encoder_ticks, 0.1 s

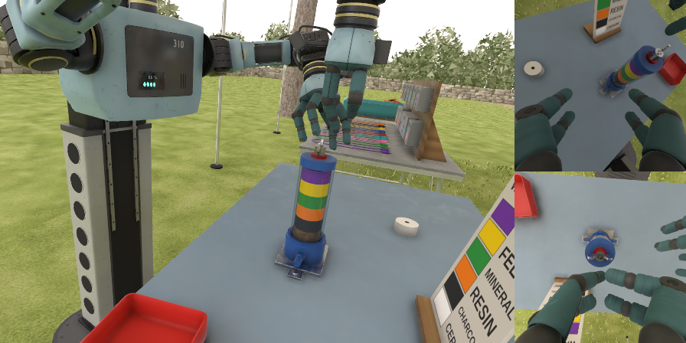R joints 117 6 -112 54 -57 92 117, 560 -45 248, -1 0 -100, -28 96 0, 0, tips 1 1 132, 19 13 106, -19 13 106, -19 -13 106. L joints 105 54 -99 120 -96 55 -41, 499 88 196, 42 -42 -80, -42 -88 24, 75, tips 19 46 131, 19 -45 131, -19 -45 131, -19 45 131. Torso joints 626. Base. Camera 707 -521 320, -48 81 -32, 84 54 9
3375,2111,770,2660,1396,3089,3380,0,1,1,132,19,13,106,-19,13,106,-19,-13,106,3245,2665,921,3413,961,2669,1577,75,19,46,131,19,-45,131,-19,-45,131,-19,45,131,626,0,0,2048

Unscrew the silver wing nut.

3375,2111,769,2661,1394,3084,3381,0,1,1,133,19,13,105,-19,13,106,-19,-13,106,3186,2694,910,3436,862,2528,1541,76,19,46,131,19,-46,131,-19,-46,131,-19,46,131,626,0,0,2048
